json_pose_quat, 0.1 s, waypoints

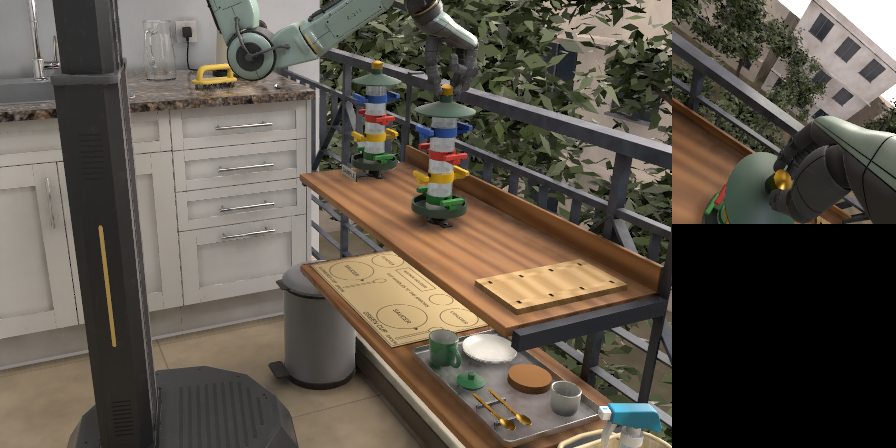R 615 -79 308, -1 0 -100, 98 18 -1, 21, tips 18 35 149, 31 76 150, 8 76 150, -14 49 74. Base. Camera 78 -1511 570, 19 91 -36, 98 -20 1
{"arm": {"position": [0.615, -0.079, 0.308], "rotation": [0.006, -0.642, -0.766, 0.002], "gripper": 0.021, "thumb": [0.018, 0.035, 0.149], "index": [0.031, 0.076, 0.150], "middle": [0.008, 0.076, 0.150], "ring": [-0.014, 0.049, 0.074]}, "base": [0.000, 0.000, 0.000]}

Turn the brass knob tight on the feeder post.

{"arm": {"position": [0.615, -0.078, 0.309], "rotation": [0.002, -0.802, -0.597, 0.002], "gripper": 0.007, "thumb": [0.021, 0.043, 0.147], "index": [0.030, 0.072, 0.149], "middle": [0.008, 0.074, 0.149], "ring": [-0.014, 0.050, 0.071]}}
